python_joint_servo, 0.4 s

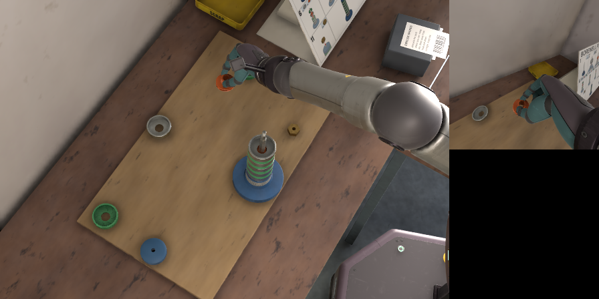R joints -2 51 -32 94 -40 -5 115, 651 -249 201, 48 14 -86, 28 -96 0, 6, tips 15 31 124, 16 58 126, 7 45 63, -10 43 56, -22 42 51. Torso joints 785. Camera 515 514 1500, 7 -41 -91, -98 -20 1
arm.servo_j([-0.032, 0.896, -0.561, 1.641, -0.690, -0.079, 2.008])
arm.gripper.move(0.006)
arm.move_thumb(0.015, 0.031, 0.124)
arm.move_index(0.016, 0.058, 0.126)
arm.move_middle(0.007, 0.045, 0.063)
arm.move_ring(-0.010, 0.043, 0.056)
arm.move_little(-0.022, 0.042, 0.051)
torso.move(0.785)

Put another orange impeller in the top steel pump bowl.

arm.servo_j([-0.284, 0.606, -0.682, 1.934, -0.686, -0.058, 1.928])
arm.gripper.move(0.000)
arm.move_thumb(0.017, 0.042, 0.121)
arm.move_index(0.018, 0.048, 0.122)
arm.move_ring(-0.011, 0.044, 0.055)
arm.move_little(-0.021, 0.041, 0.052)
